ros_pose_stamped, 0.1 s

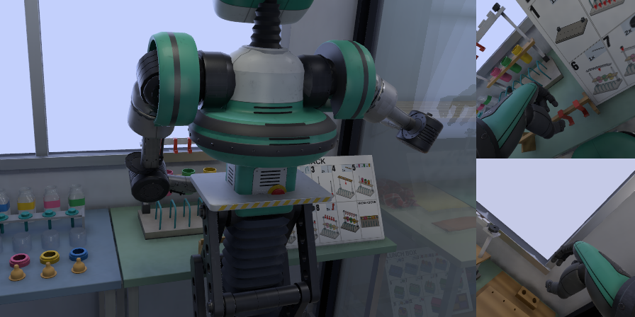R 510 -335 357, 40 7 -91, 90 16 41, 38, tips 15 20 124, 24 73 126, 7 73 125, -9 40 66, -21 39 60. L 256 -112 80, 0 1 -100, -100 0 0, 18, tips 15 -24 124, 15 -70 125, 6 -44 74, -10 -40 66, -22 -39 59. Base. Camera -945 391 724, 89 -33 -31, -32 -94 6
right_pose: {position: {x: 0.5096, y: -0.3351, z: 0.3565}, orientation: {x: 0.628, y: 0.750, z: 0.159, w: 0.133}}
right_gripper: {position: 0.0381}
right_thumb: {thumb_x: 0.0145, thumb_y: 0.0202, thumb_z: 0.1241}
right_index: {index_x: 0.0236, index_y: 0.0733, index_z: 0.1259}
right_middle: {middle_x: 0.0067, middle_y: 0.0734, middle_z: 0.1254}
right_ring: {ring_x: -0.0095, ring_y: 0.0400, ring_z: 0.0659}
right_little: {little_x: -0.0210, little_y: 0.0393, little_z: 0.0595}
left_pose: {position: {x: 0.2557, y: -0.1120, z: 0.0805}, orientation: {x: -0.708, y: 0.707, z: 0.003, w: 0.003}}
left_gripper: {position: 0.0183}
left_thumb: {thumb_x: 0.0149, thumb_y: -0.0236, thumb_z: 0.1242}
left_index: {index_x: 0.0155, index_y: -0.0704, index_z: 0.1252}
left_middle: {middle_x: 0.0058, middle_y: -0.0435, middle_z: 0.0742}
left_ring: {ring_x: -0.0101, ring_y: -0.0405, ring_z: 0.0661}
left_little: {little_x: -0.0216, little_y: -0.0391, little_z: 0.0593}
base: {forward: 0.0000, left: 0.0000, turn_left: 0.000}

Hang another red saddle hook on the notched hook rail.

right_pose: {position: {x: 0.5098, y: -0.3348, z: 0.3560}, orientation: {x: 0.628, y: 0.750, z: 0.159, w: 0.133}}
right_gripper: {position: 0.0382}
right_thumb: {thumb_x: 0.0147, thumb_y: 0.0202, thumb_z: 0.1241}
right_middle: {middle_x: 0.0066, middle_y: 0.0740, middle_z: 0.1254}
right_ring: {ring_x: -0.0095, ring_y: 0.0399, ring_z: 0.0659}
right_little: {little_x: -0.0208, little_y: 0.0393, little_z: 0.0596}
left_pose: {position: {x: 0.2567, y: -0.1094, z: 0.0675}, orientation: {x: -0.703, y: 0.711, z: 0.003, w: 0.000}}
left_gripper: {position: 0.0141}
left_thumb: {thumb_x: 0.0149, thumb_y: -0.0261, thumb_z: 0.1238}
left_index: {index_x: 0.0150, index_y: -0.0684, index_z: 0.1247}
left_middle: {middle_x: 0.0057, middle_y: -0.0436, middle_z: 0.0744}
left_ring: {ring_x: -0.0101, ring_y: -0.0404, ring_z: 0.0655}
left_little: {little_x: -0.0209, little_y: -0.0391, little_z: 0.0591}
base: {forward: 0.0000, left: 0.0001, turn_left: 0.000}
